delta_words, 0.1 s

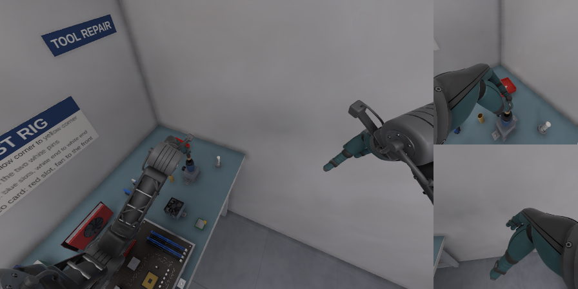R 315 364 283, -24 96 16, 78 9 61, 96, tips 15 -12 123, 21 106 124, 4 106 125, -13 107 122. L -120 534 451, 41 82 39, 70 0 -72, 3, tips 15 -33 125, 17 -57 127, 6 -44 67, -10 -41 59. Base. Camera 1526, 0 75 67, 100 0 0

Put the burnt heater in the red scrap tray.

R right 0 L left 11 up 21 away 13 tipnear 3 ccw 1 tipleft 2 close 3t501490497i501510496m500500497r500499498
